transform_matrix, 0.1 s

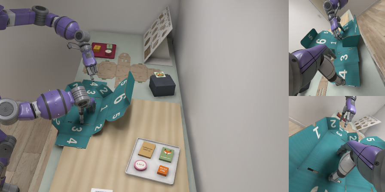R 578 -64 35, 2 2 -100, 15 99 2, 79, tips 15 -1 124, 20 94 125, 5 91 125, -12 95 122. L 557 222 78, 19 -6 -98, -39 91 -14, 55, tips 15 1 124, 15 -94 125, 6 -43 75, -10 -41 66. Base. Camera 794 -1258 1038, 4 81 -58, 99 3 10
right matrix: -0.988 0.152 0.015 0.578 0.152 0.988 0.016 -0.064 -0.013 0.018 -1.000 0.035; gripper: 0.079; thumb: 0.015 -0.001 0.124; index: 0.020 0.094 0.125; middle: 0.005 0.091 0.125; ring: -0.012 0.095 0.122
left matrix: -0.898 -0.395 0.193 0.557 -0.413 0.908 -0.065 0.222 -0.149 -0.138 -0.979 0.078; gripper: 0.055; thumb: 0.015 0.001 0.124; index: 0.015 -0.094 0.125; middle: 0.006 -0.043 0.075; ring: -0.010 -0.041 0.066
base: 0.000 0.000 0.000

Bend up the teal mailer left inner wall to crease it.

right matrix: -0.988 0.153 0.000 0.576 0.153 0.988 0.000 -0.069 0.000 0.000 -1.000 0.020; gripper: 0.064; thumb: 0.014 0.002 0.125; middle: 0.004 0.088 0.126
left matrix: -0.923 -0.269 0.275 0.551 -0.290 0.956 -0.037 0.230 -0.253 -0.113 -0.961 0.075; ring: -0.010 -0.040 0.066
